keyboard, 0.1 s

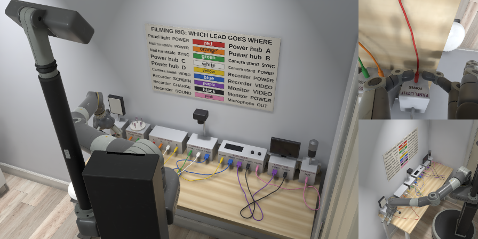R -444 1260 1598, 10 98 18, -94 4 34, 15, tips 0 -20 158, 30 117 164, 0 18 160, -30 122 160. Base. Camera 1312, -3 59 81, 100 6 0

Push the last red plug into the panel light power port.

> f4 w1 index 0 2 -1
